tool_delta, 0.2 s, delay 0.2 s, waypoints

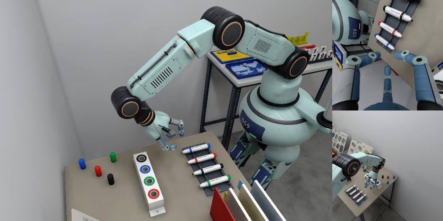R 30 649 643, 57 79 22, -78 61 -16, 37, tips 0 -27 147, 23 13 146, -23 13 146. Base. Camera 759, 0 63 77, 100 0 0

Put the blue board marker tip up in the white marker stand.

R505512519510502491501t500500500i500501501m500501501 B499500500
